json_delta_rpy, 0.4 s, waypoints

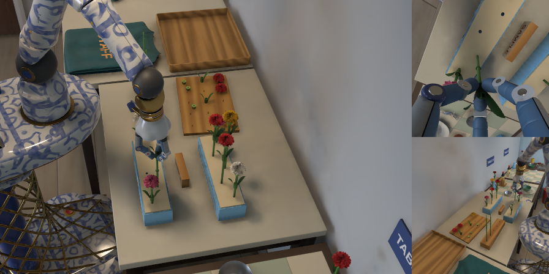R 237 -367 200, 5 -2 -100, 94 -33 5, 8, tips 0 -11 146, 9 6 146, -12 7 146. Base. Camera -184 -1195 1225, 40 57 -72, 84 -54 4

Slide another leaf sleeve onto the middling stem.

{"arm": {"position": {"x": 0.0, "y": -0.1, "z": 8.4}, "grip": 0.00, "thumb": {"thumb_x": 0.0, "thumb_y": 3.5, "thumb_z": -1.2}, "index": {"index_x": -5.1, "index_y": -2.2, "index_z": -2.4}, "middle": {"middle_x": 5.1, "middle_y": -1.4, "middle_z": -1.9}}}
